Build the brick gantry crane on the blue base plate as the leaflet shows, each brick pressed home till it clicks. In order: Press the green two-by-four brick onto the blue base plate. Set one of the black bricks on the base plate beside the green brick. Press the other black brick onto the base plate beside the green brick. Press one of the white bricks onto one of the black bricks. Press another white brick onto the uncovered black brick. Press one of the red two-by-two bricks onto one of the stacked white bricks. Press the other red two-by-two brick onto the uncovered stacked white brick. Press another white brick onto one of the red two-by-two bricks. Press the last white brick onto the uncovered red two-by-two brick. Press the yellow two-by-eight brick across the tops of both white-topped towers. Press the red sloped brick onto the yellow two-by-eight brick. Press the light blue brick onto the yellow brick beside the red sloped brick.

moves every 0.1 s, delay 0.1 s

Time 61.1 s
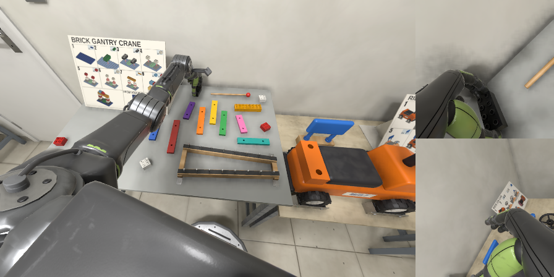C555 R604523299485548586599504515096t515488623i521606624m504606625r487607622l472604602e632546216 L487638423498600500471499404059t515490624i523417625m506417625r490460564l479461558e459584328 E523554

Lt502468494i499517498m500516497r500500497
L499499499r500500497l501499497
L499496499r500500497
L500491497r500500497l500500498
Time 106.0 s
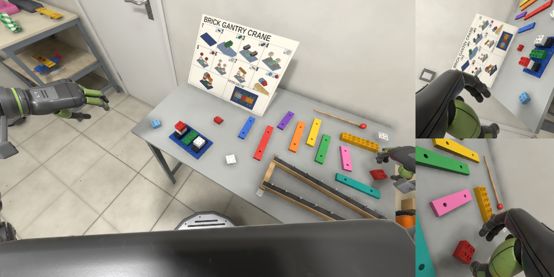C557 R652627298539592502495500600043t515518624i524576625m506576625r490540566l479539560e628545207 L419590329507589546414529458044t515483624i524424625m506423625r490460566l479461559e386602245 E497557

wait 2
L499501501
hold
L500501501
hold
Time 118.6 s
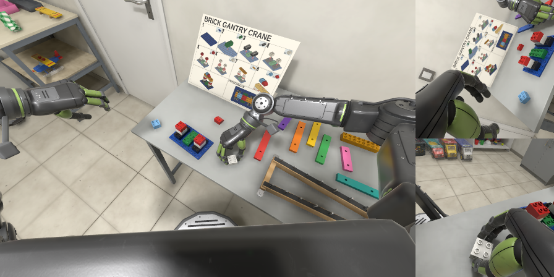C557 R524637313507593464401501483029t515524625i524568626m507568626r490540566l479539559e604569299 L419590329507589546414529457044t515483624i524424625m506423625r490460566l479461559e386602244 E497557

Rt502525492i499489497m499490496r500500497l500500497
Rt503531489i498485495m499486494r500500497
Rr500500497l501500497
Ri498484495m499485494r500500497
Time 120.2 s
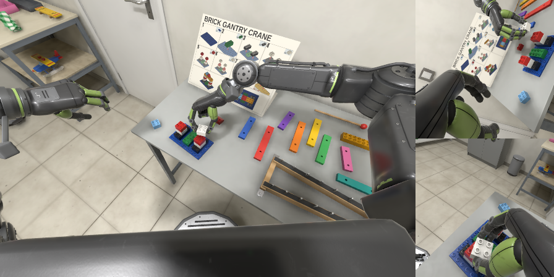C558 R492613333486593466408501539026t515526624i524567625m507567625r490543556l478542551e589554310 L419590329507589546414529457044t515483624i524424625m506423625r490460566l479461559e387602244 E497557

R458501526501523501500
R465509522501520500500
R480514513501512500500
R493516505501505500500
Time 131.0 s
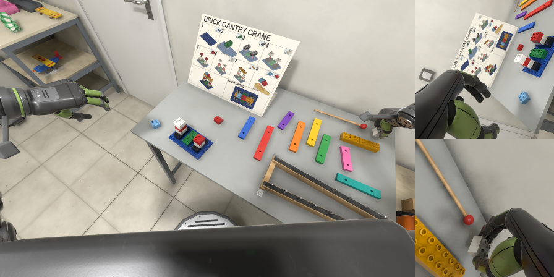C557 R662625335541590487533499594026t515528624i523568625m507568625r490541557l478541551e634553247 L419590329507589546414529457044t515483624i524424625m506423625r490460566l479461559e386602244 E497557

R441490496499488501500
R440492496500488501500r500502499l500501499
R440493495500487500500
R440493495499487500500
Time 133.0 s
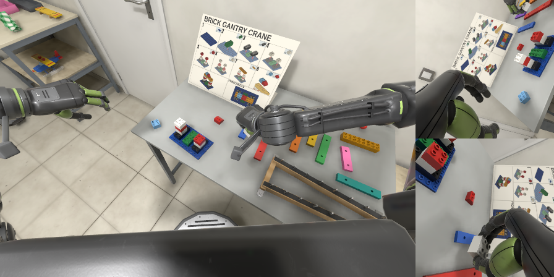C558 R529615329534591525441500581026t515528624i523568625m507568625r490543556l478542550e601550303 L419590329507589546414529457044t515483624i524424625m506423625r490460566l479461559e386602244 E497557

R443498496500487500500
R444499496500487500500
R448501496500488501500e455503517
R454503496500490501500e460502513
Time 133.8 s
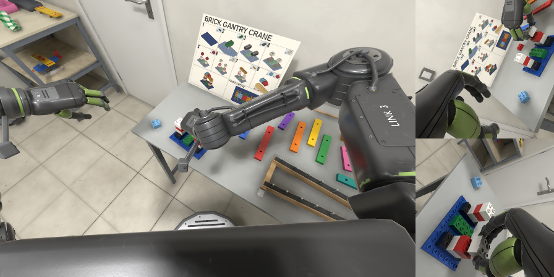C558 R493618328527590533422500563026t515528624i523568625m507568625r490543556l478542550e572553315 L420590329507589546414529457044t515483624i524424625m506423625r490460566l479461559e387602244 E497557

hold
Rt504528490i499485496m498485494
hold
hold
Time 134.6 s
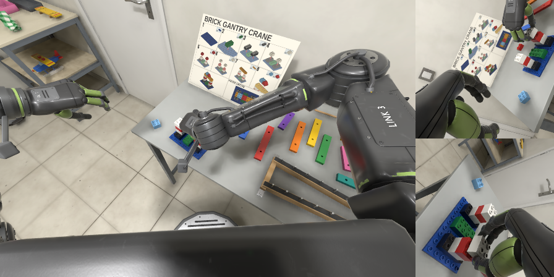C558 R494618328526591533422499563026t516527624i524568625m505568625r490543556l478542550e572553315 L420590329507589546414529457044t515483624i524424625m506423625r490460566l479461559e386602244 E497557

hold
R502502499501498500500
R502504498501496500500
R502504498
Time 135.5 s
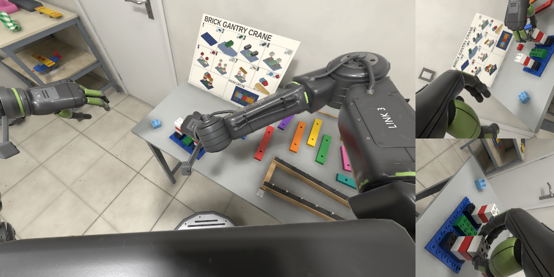C557 R494620328525590535420499560026t516527624i524568625m506568625r490543556l478542550e574554315 L420590329507589546414529457044t515483624i524424625m506423625r490460566l479461559e386602244 E497557

R501500501
R500501500
R501506499
R502511500
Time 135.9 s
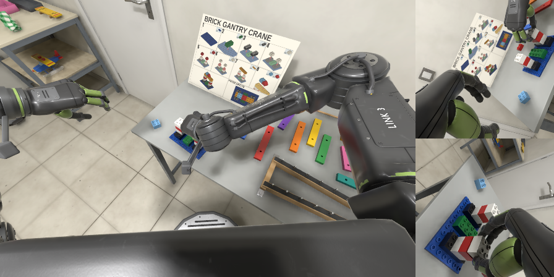C557 R494621328525590535420499560026t515527624i524568625m506567625r490543556l478542550e573555315 L420590329507589546414529457044t515483624i524424625m506423625r490460566l479461559e386602244 E497557

R502510500
hold
R502501499
R502495498
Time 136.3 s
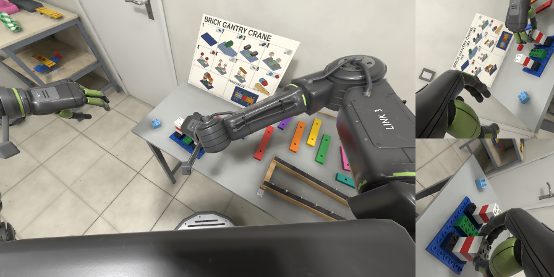C557 R494621328525590535420499561026t515527624i524567625m505567624r490543556l478542550e573556315 L420590329507589546414529457044t515483624i524424625m506423625r490460566l479461559e386602244 E497557

R501495498e499492501
Re499493501
hold
hold
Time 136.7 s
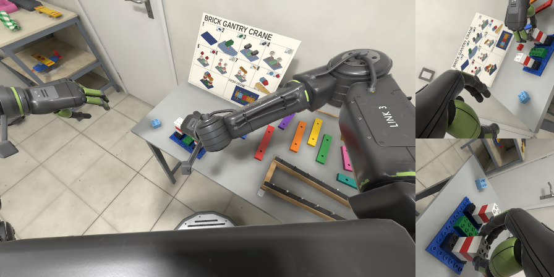C557 R494620327525590535420499560026t515527624i524567625m506567625r490543556l478542550e573553315 L420590329507589546414529457044t515483624i524424625m506423625r490460566l479461559e386602244 E497557

hold
hold
R501500499t501515496i499493498m500493498
R500501499t500501500i500499500m500499500
Rt500498500i500502500m500502500
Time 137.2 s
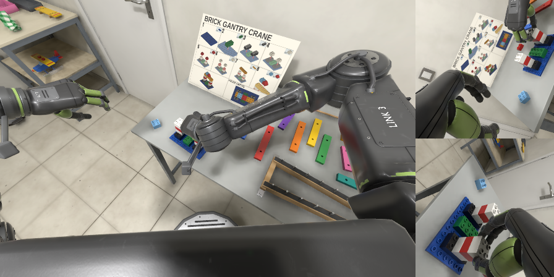C558 R494620327525590535420499560027t515526624i524568625m506568625r490543556l478542550e573554315 L420590329507589546414529457044t515483624i524424625m506423625r490460566l479461559e386602244 E497557

Rt500496500i500504500m500504500
Rt500493500i500507500m500507500r500499502l500499501
Rr500500504l501498505
Rt500497500i500503500m500503500r500499504l500498504
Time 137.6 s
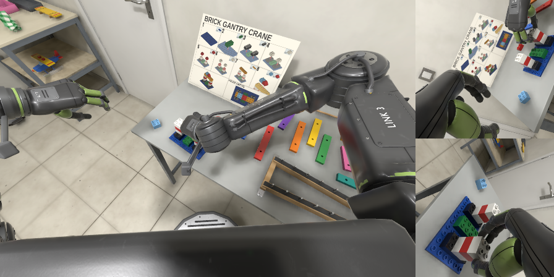C558 R494620328525590535420499560041t515519624i524574625m506574625r490543558l478541552e573554315 L420590329507589546414529457044t515483624i524424625m506423625r490460566l479461559e386602244 E497557

R501498499r500497504l501498505
R501492499r500497504l500499504
R503485499t500499500i500501500m500501500r500499505l501500504
R514481500499503500500l500500502
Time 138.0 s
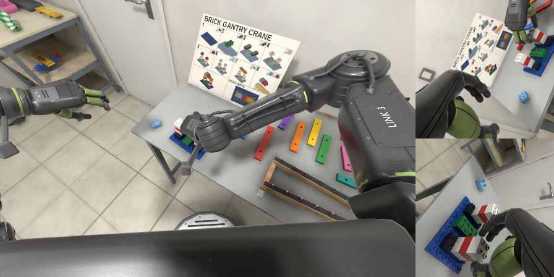C558 R494618327525590535420499560042t515518624i524575625m506575625r490540563l478539557e574552315 L420590329507589546414529457044t515483624i524424625m506423625r490460566l479461559e386602244 E497557

R527481500498507501500r500500502l500500502
R543485501498511502500r500500501l500500501
R556492501497514503500e549493481
R562496502496516504500 Le501500500
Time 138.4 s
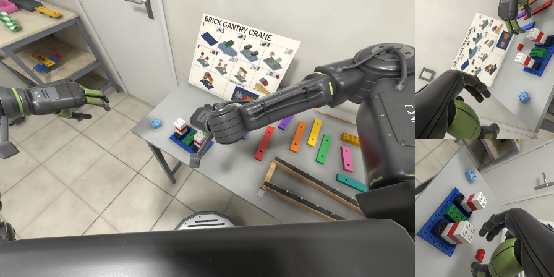C558 R508612328527592529428499570044t515518624i524576625m506576625r490540566l478539560e590549309 L420590329507589546414529458044t515483624i524424625m506423625r490460566l479461559e387602244 E497557

R563498502496517504500
R562501501496516503500
R561500502498516503500e549499457
R563502502498516504500e546499450
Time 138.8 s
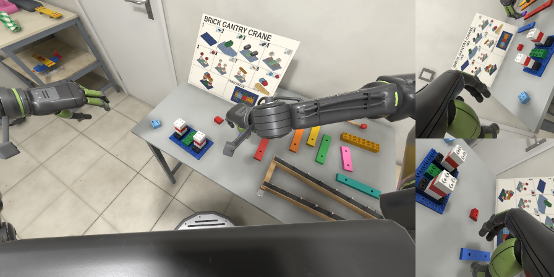C558 R535611329527595517448499585044t515518624i524576625m506576625r490540566l478539560e613549292 L419590329507589546414529457044t515483624i524424625m506423625r490460566l479461559e386602244 E497557

R563502502497516504500
R562503502498516504500
R562504502498516505500
R562504502499516505500
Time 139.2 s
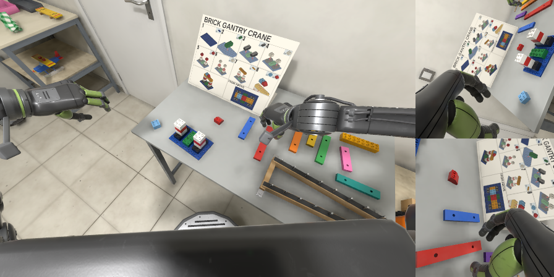C557 R563614329524597508470500595044t515518624i524576625m506576625r490540566l478539560e629551267 L419591329507589546414529458044t515483624i524424625m506423625r490460566l479461559e386602244 E497557

R562504502499516504500
R562504502499516504500
R562505502500517505500
R562505502500516505500
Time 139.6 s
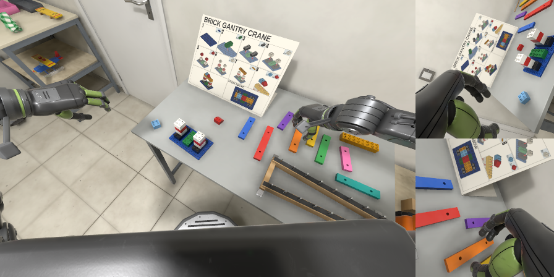C557 R591616330517598501494500600044t515518624i524576625m506576625r490540566l478539560e634552247 L419591329507589546414529458044t515483624i524424625m506423625r490460566l479461559e386602244 E497557

R562505502500516504500e501503471
R562506502501516504500e500504477
R562507502501516504500e499503483
R562508502501516504500e500502489
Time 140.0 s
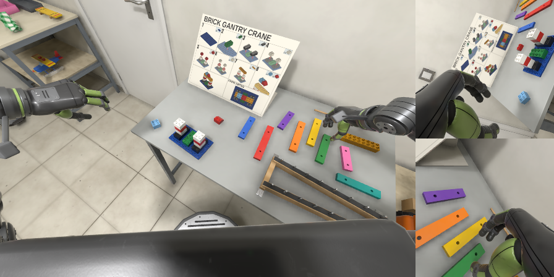C557 R618618330510599498519500598044t515518624i524576625m506576625r490540566l478539560e635553237 L419590329507589546414529457044t515483624i524424625m506423625r490460566l479461559e386602244 E497557

R561510502502516504500
R558513501502515504500
R551514501502513503500
R535516501502510502500
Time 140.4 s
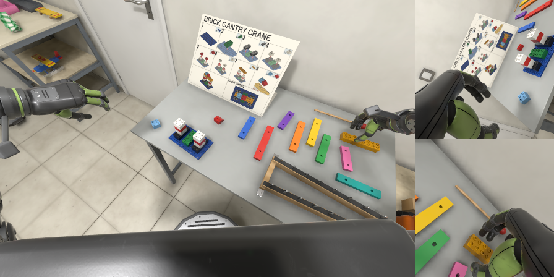C557 R644624331503600499541500591044t515518624i524576625m506576625r490540566l478539560e635553236 L419590329507589546414529458044t515483624i524424625m506423625r490460566l479461559e386602244 E497557

R518517500501505501500
R506510500500502500500
R501502500
hold
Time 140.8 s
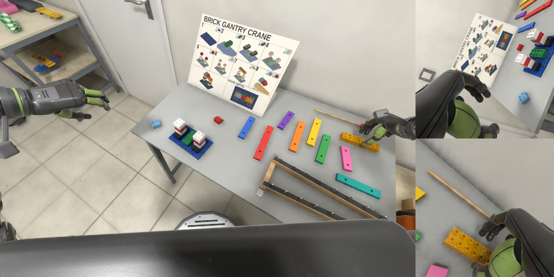C557 R652630331500600499547500588044t515518624i524576625m506576625r490540566l478539560e635553239 L419590329507589546414529457044t515483624i524424625m506423625r490460566l479461559e386602244 E497557

hold
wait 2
R498499500
R497499500
hold
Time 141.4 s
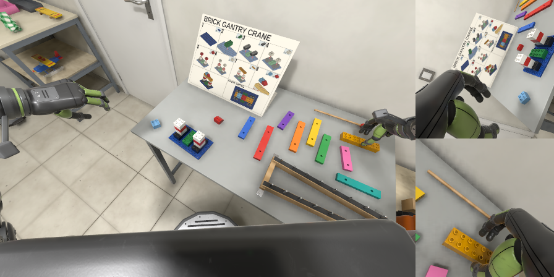C557 R651630331501600499547500588044t515518624i524576625m506576625r490540566l478539560e635553239 L419590329507589546414529457044t515483624i524424625m506423625r490460566l479461559e386602244 E497557

hold
hold
R500503500
R500508500t500505500i500495500m500495500
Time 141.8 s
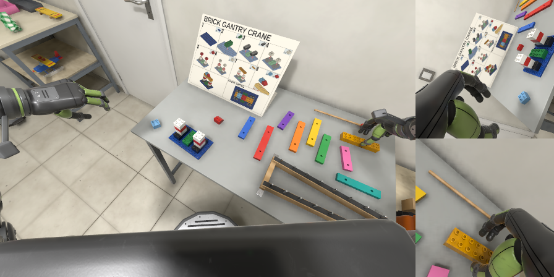C557 R651631331501600499547500588043t515518624i524576625m506576625r490540566l478539560e635553239 L419590329507589546414529457044t515483624i524424625m506423625r490460566l479461559e386602244 E497557

R499511500
R499512500i500495500m500495500
R499509500t500504500i500495500m500495500
R499504500i500495500m501495500
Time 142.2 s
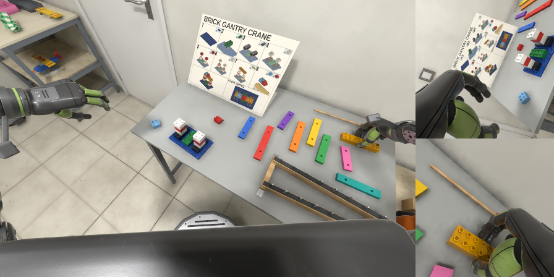C557 R651636331501600499547500588032t515523624i524570625m506570625r490540566l478539560e635553242 L419590329507589546414529457044t515483624i524424625m506423625r490460566l479461559e386602244 E497557

R500500500t500504500i500495500m501495500
Rt499500500i500499500m501500500
Rt501511497i499495498m499496498r500500499l501500499
Rt502522494i498490497m499491496r500500497l501500497
Rt503529490i498486496m499486495
Ri498486496r500500497l501500497
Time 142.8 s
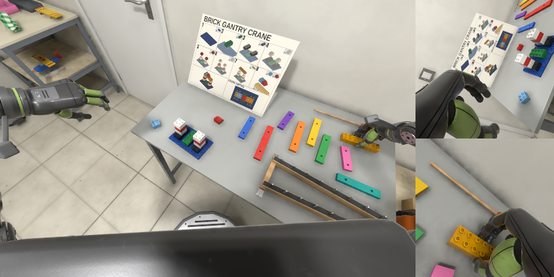C557 R651636331501600499547500588027t515525624i524567625m506567625r490540564l479539558e635553242 L419590329507589546414529457044t515483624i524424625m506423625r490460566l479461559e386602244 E497557

Rt503528491i498485496r500500497l501500498
R499495499l500500498
R498490499500499500500t503528490m499486494r500500497l500500498
R494481500501497500500
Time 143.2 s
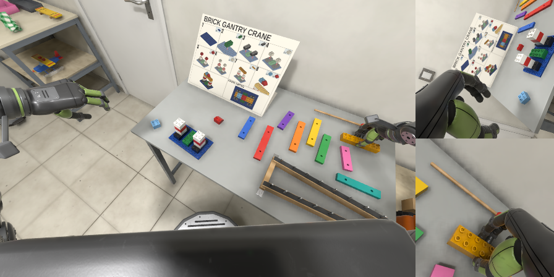C557 R651634331501600499547500588026t515526624i523567626m506567625r490540560l479539555e635553241 L419590329507589546414529457044t515483624i524424625m506423625r490460566l479461559e386602244 E497557

R485475500500493500500r500501497l500501498
R468473500500484500500
R452476500500476500500
R444481500500471500500t502528490r499501499l500501498
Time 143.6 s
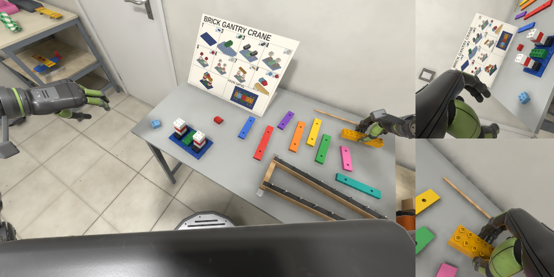C557 R638624332501600500526500597026t515526624i523567626m505567625r490541558l479540553e635553236 L419590329507589546414529457044t515483624i524424625m506423625r490460566l479461559e386602244 E497557

R440485500500469500500e499502498
R439488500500469501500e499502504
R437489500500468501500r500501499l500501499e500501511
R438490500500468501500
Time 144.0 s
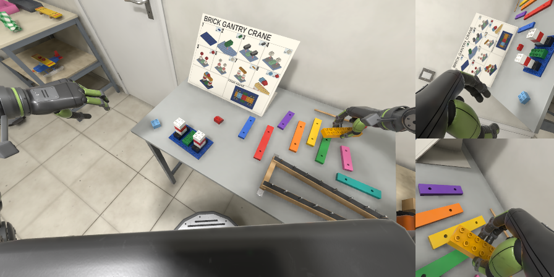C557 R612619332501600501479500598026t515526624i523567626m505567625r490542557l478541551e635553237 L419590329507589546414529458044t515483624i524424625m506423625r490460566l479461559e386602244 E497557

R438491500499468500500
R437491500499468500500
R437492500500468501500
R438493499500469501500
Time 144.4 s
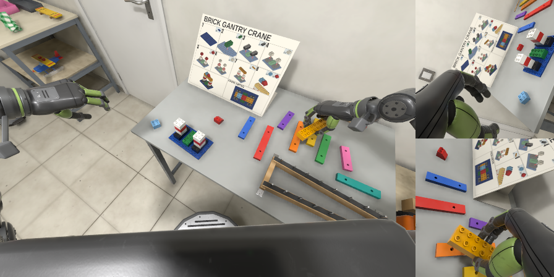C557 R588615332502600500440501580026t515526624i523567626m505567625r490542556l478542551e634552249 L419590329507589546414529457044t515483624i524424625m506423625r490460566l479461559e386602244 E497557

R438493499500469501500e490494544 Le501500500
R439493500500469500500e486492548
R440493501500469500500e481494551
R439495499500468501500e475497553
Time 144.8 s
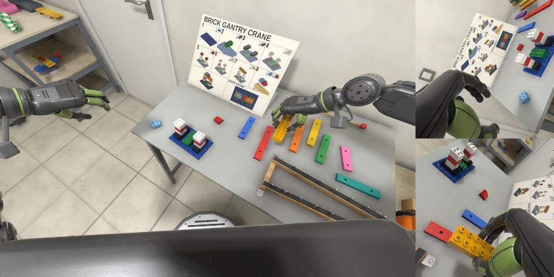C557 R561613333502600501410501543026t515526624i523567626m505567625r490542556l478542551e628550270 L419590329507589546414529457044t515483624i524424625m506423625r490460566l479461559e386602244 E497557

R439495499500468501500e469499554
R439495499500468500500e462498554
R439495500500469500500
R439495499500469500500
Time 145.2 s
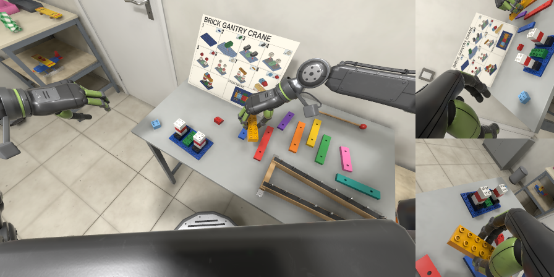C558 R534611333501600500400501496026t515526624i523567626m505567625r490542556l478542551e612549294 L419590329507589546414529457044t515483624i524424625m506423625r490460566l479461559e386602244 E497557

R439496499500469501500
R439497500501469501500e437505541
R440498500501469500500e429503535
R443499499501470500500e428504527
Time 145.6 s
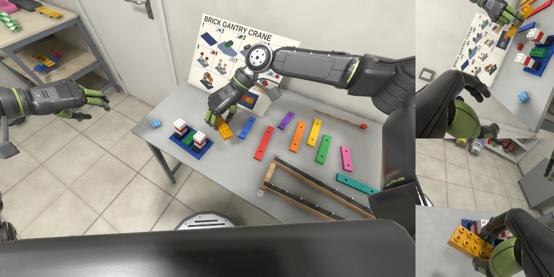C558 R503610333501600501417501445026t515526624i523567626m505567625r490542556l478542551e585552312 L419590329507589546414529457044t515483624i524424625m506423625r490460566l479461559e386602244 E497557

R450502498501474500500e432507518
R465505499501482501500e451508509
R480508499501489501500
R493507499
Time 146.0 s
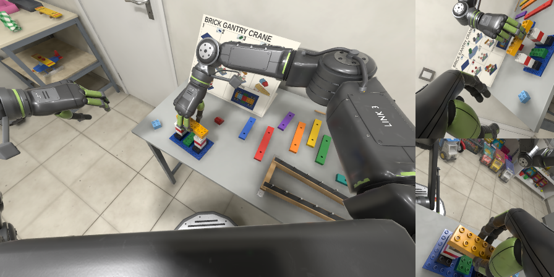C558 R487612333500600501435501424026t515526624i523567626m505567625r490542556l478542551e563555317 L420591329507589546414529457044t515483624i524424625m506423625r490460566l479461559e387602244 E497557

Rt501528490i499485495m500487495r500501500
R501499499500500500500
R501499499
hold
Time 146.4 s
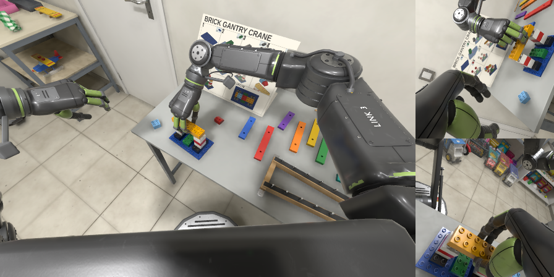C558 R486613333500600501437501422026t514526624i524566625m506567625r490543556l478542550e562555317 L420590329507589546414529457044t515483624i524424625m506423625r490460566l479461559e387602244 E497557

hold
hold
R503499499
hold
